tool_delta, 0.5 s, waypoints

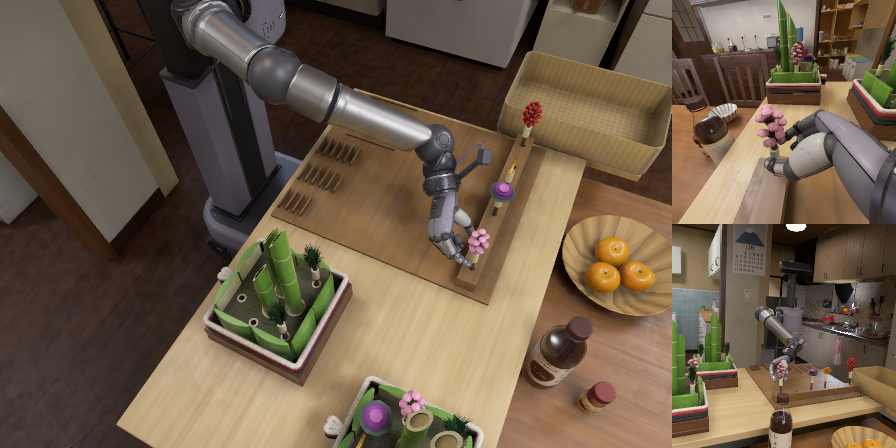R 202 761 445, 64 61 -47, -61 3 -79, 13, tips 12 21 104, 13 57 106, 5 37 62, -8 33 56. Base. Camera 851, -4 83 56, 100 4 0

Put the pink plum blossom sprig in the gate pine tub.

R500500500500500500487t500508500i501489500m500500500r500500499 B500500500
